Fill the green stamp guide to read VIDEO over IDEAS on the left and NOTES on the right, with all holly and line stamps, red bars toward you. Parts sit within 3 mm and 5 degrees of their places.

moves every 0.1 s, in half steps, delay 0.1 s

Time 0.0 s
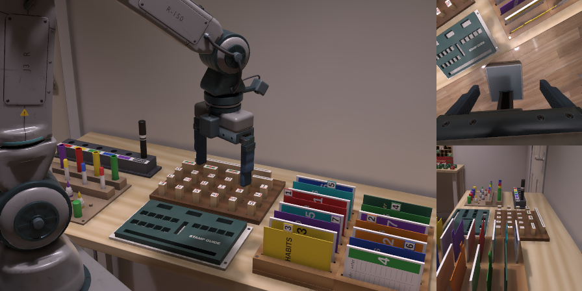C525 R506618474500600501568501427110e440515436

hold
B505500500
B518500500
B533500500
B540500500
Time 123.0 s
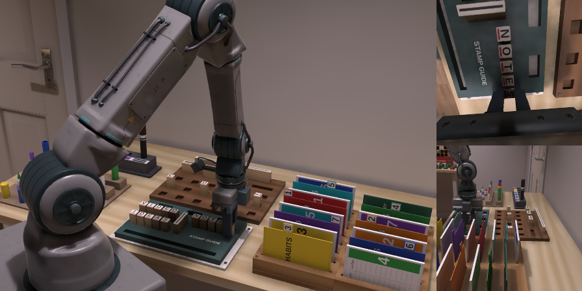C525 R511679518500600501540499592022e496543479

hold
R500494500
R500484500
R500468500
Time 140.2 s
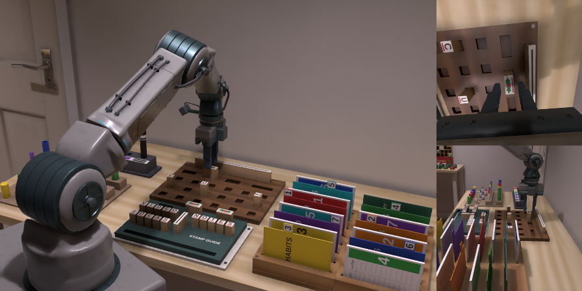C525 R498673595499600501541500591031e485574517

R500530500
R500526500
R500518500
R500510500
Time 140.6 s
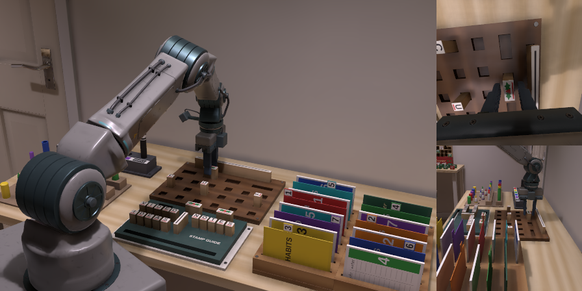C525 R498679595499600501541500591031e485578518

R500504500500500500479
hold
hold
hold
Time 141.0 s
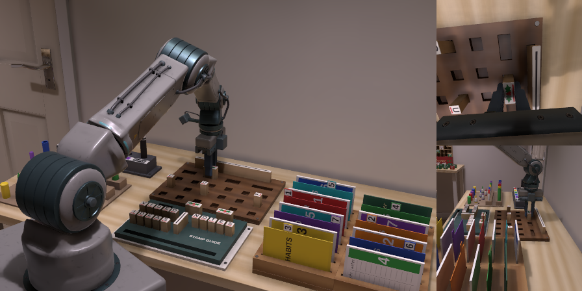C525 R498680595499600501541500591017e485579519

hold
R500494497
R500486497
R500468500
R500452500
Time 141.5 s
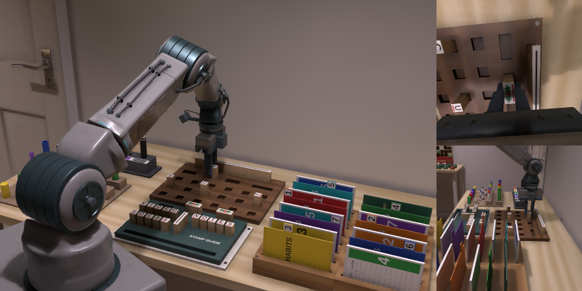C525 R498678595499600501541500591017e485577518

R497442497500506500500
R494444492500516500500
R486458477500542500500
R476476465500570500500
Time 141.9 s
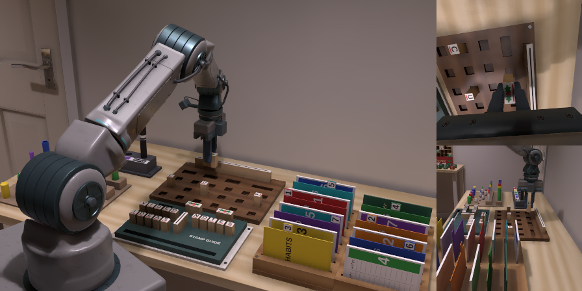C525 R498668594499600501548500588017e484571516

R467490451500594500500
R464496445500608500500
R463500441499616501500
R463500441499618501500
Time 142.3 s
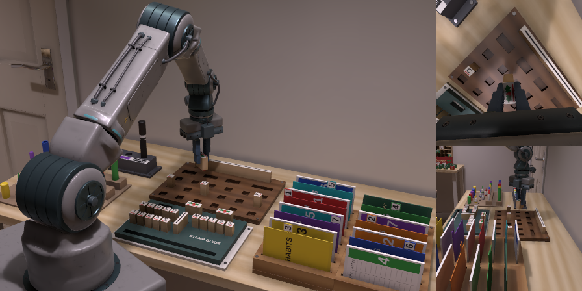C525 R491666584500600501592500540017e477559512

R463500441499616501500
R460500441500616500500e435454489
R460500441500616500500
R462498442500618500500
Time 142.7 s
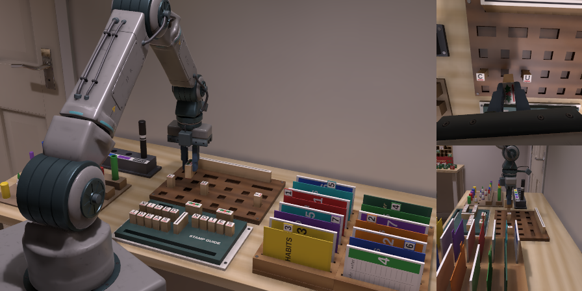C525 R484666572500600501592501461017e467549509

R463498441499618501500
R463500441499616501500
R462500439499616501500
R462500442500614500500
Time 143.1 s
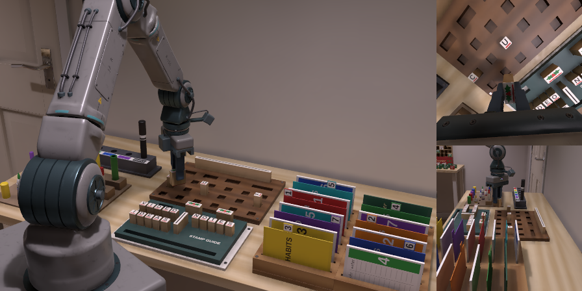C525 R476666560500600501535501406017e454542506

R467502448500604500500
R472508455500588500500
R482520470499560501500
R490530484499534499500
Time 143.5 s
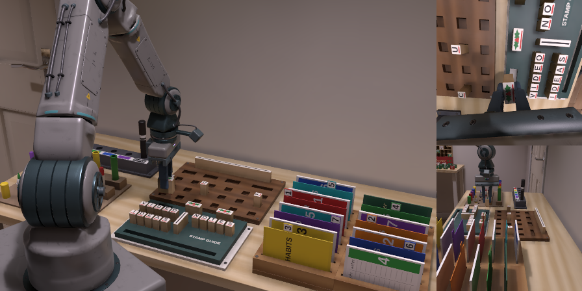C525 R470667550500600501468501405017e444538504

R497536494
R499536499500504500500
R500526500
R500514500
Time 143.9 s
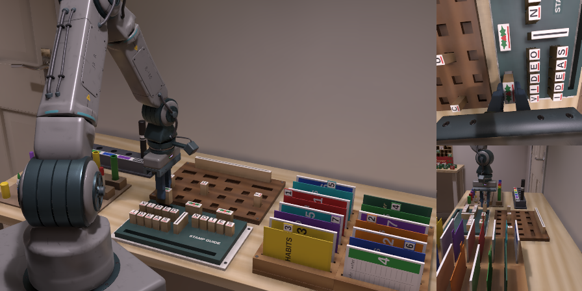C525 R469674549500600501459501409017e443541507

R500504500
hold
hold
R500500500
hold
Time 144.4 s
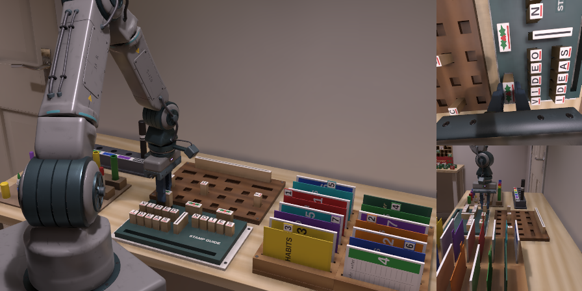C525 R469675549500600501459501409017e444542508

R500502500
R500504500
R500508500
R500510500
R501512499
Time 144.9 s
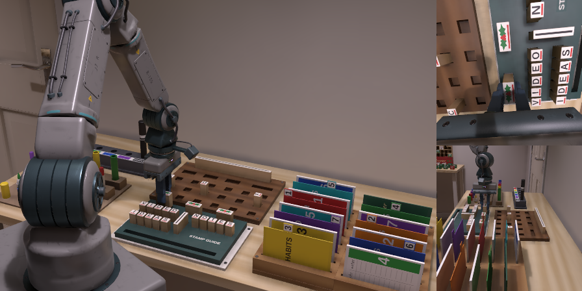C525 R469676549500600501459501409017e444543509

R500512500
R500512500
R500510500
R500508500
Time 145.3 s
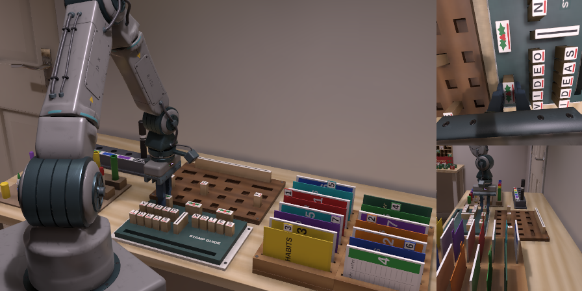C525 R469679549500600501460501409017e445544510

hold
hold
hold
R500498500500498500510
R500500500500498500509
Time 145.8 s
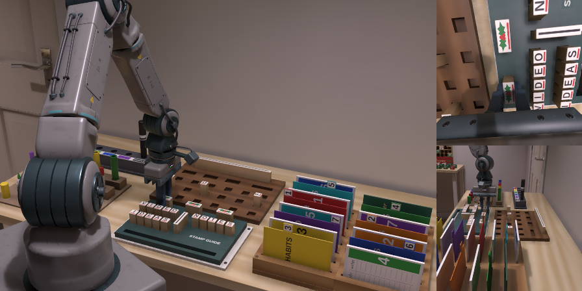C525 R469679549500600501460501409017e445545511

hold
hold
R500496500
R500490500500502500500
R500476500
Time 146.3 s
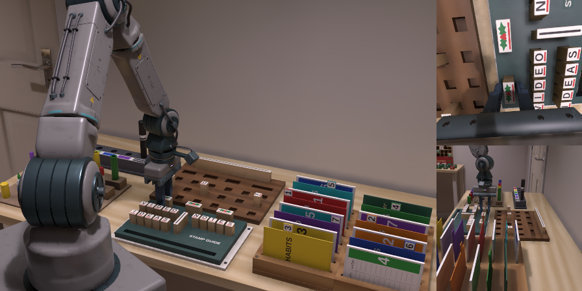C525 R469679549500600501460501408026e445545511

R500462500
R510458510
R524468524
R545482551
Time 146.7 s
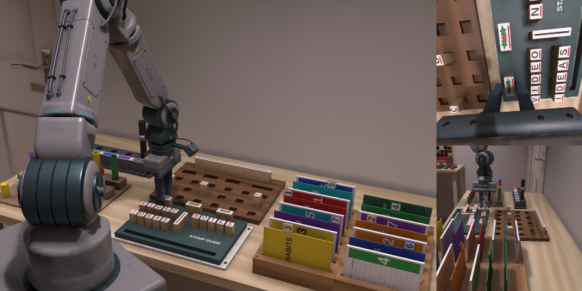C525 R470673550500600501460501409026e444541507

R565494573
R582498590
R589500597
R591500602
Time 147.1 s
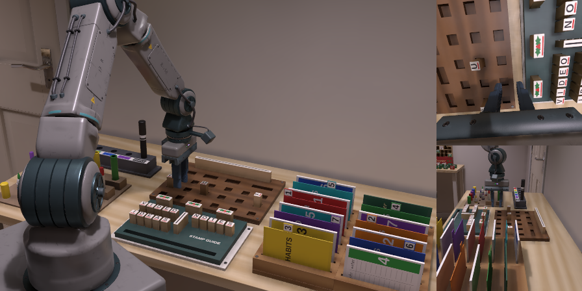C525 R481671563500600501460500409026e448547512

R591500602
R591502602
R589502600
R581506592
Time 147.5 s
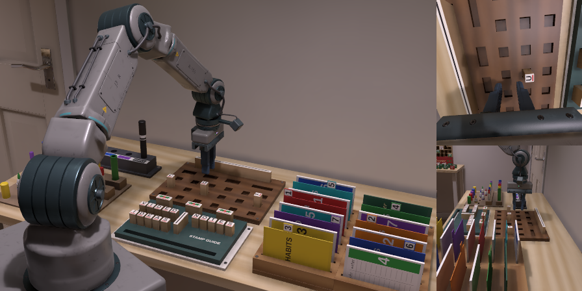C525 R499671583500600500460500408026e459563522

R570510578
R548512554
R524510530
R507504513
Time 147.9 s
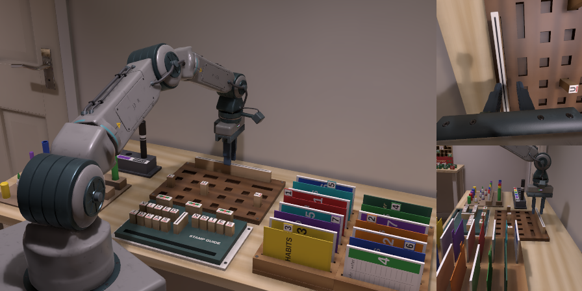C525 R513672599499600500460500408026e470585527

hold
hold
hold
hold
R500508500
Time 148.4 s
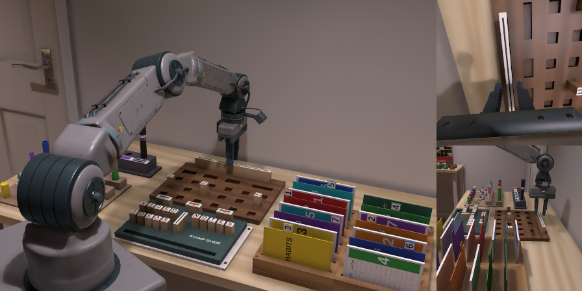C525 R514673600500600501460501408026e472587528

R500516500
R500526500
R500528500
R501526499
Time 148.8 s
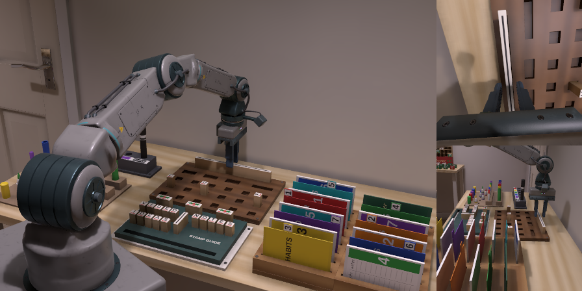C525 R514676600500600501460501408026e472589528

R500520500
R500510500
hold
hold
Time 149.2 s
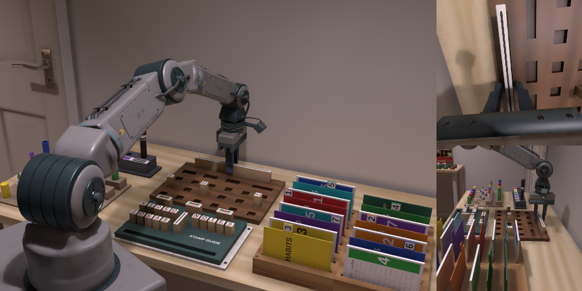C525 R514680600500600501460501408026e472591528

R500498500500500500474
hold
hold
hold
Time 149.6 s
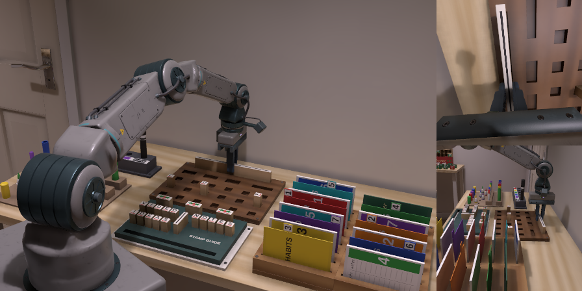C525 R514680600500600501460501408011e472591528

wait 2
R501494499
R501488499
R500468500
R499452499
R496440493
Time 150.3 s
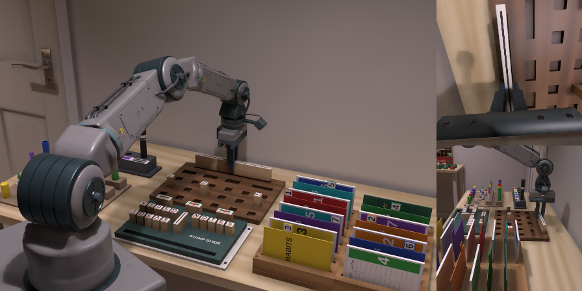C525 R514676600500600501460501408011e472590528

R493444482
R483458458
R472476429
R457488404
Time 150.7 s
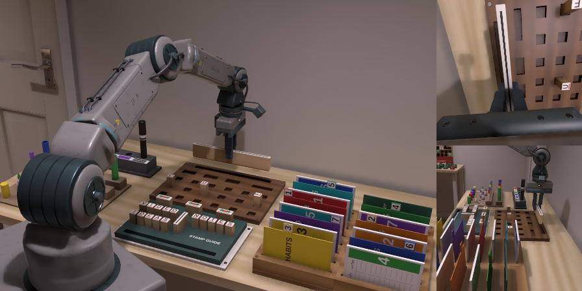C525 R512667595500600501460501408011e469578526

R450494388
R447500383e456404453
R447502380e462416451
R449500381e469426449
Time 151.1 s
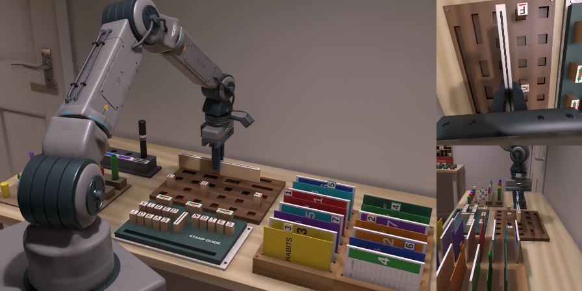C525 R502666573500600502460502408011e461556517

R449500381e474430446
R449500381e479436445
R449500381e481442445
R449500381
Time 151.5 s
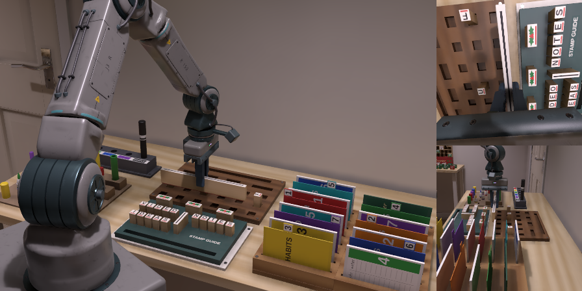C525 R492666549500600501460501409011e455542506

R449500381
R447500383
R450500386
R454502395
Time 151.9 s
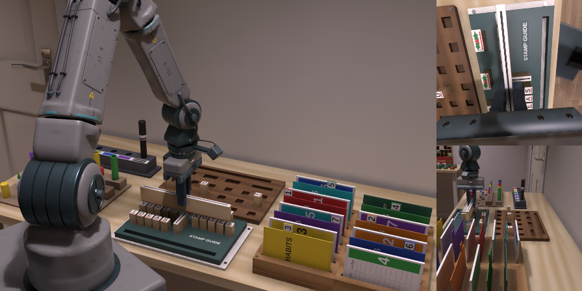C525 R482666526500600501460501409011e452532495

R462508411
R474520441
R487530468
R497536489
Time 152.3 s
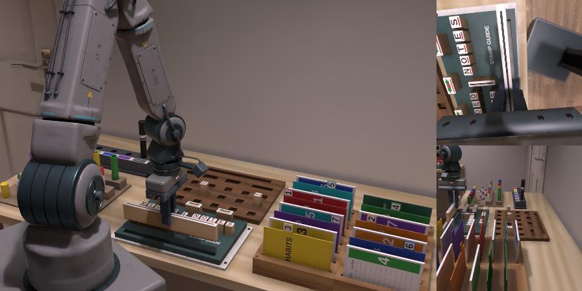C525 R476669510500600501459501409011e453527487

R499536496
R500526500
R500514500
hold
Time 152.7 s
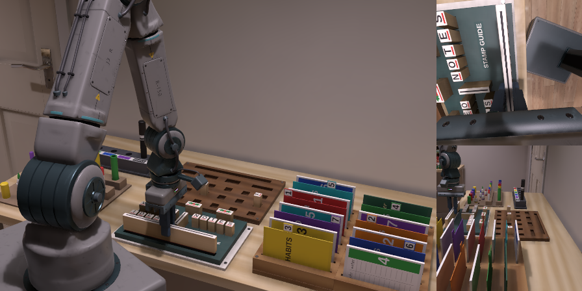C525 R476675509500600500459501409011e459531492

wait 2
R500500500
R499502501
R499506501500498500500
R499510501
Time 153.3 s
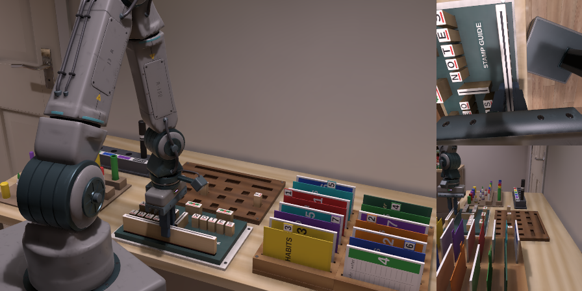C525 R475676509500600501459501409011e459532492

R500510500
R500510500
R501510501
R501510501
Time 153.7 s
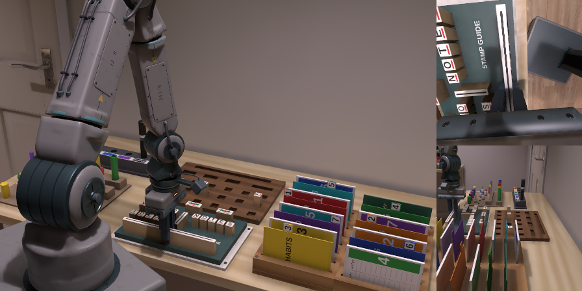C525 R475678509500600500460501408011e461533494

R500510500
hold
R500502500
hold
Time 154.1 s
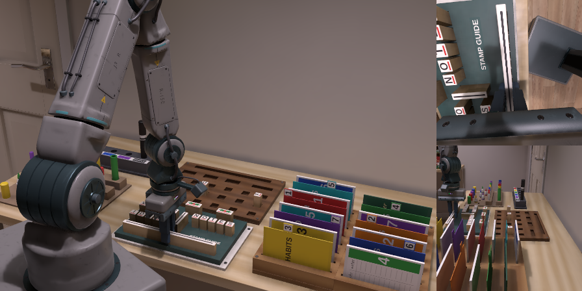C525 R475679509500600500460501408011e463535495

hold
R500500500500500500510
R500500500500500500509
hold
hold
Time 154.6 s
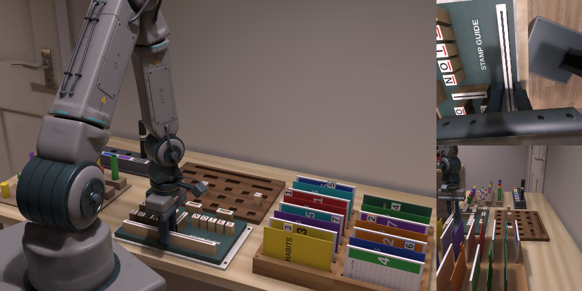C525 R475679509500600500460501408020e463535495

R500496500
R500488500
R500468500
R501440499
R501414499500498500540
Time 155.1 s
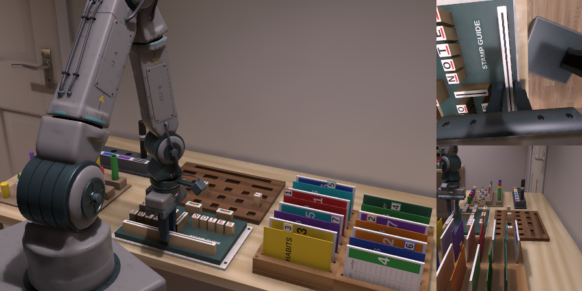C525 R475677509500600500460500408020e460533493

R499400499
R499398499500500500500
R500404500
R501424499
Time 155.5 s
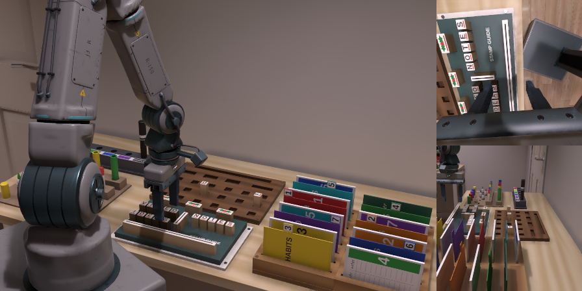C525 R475658509500600501461501408060e447522478

R503452500
R501478501
hold
hold
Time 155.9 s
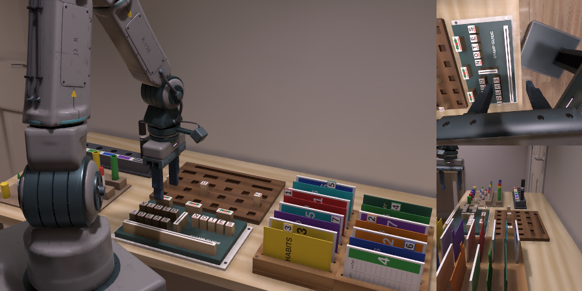C525 R475647509500600501460501408060e444517466

hold
hold
hold
hold
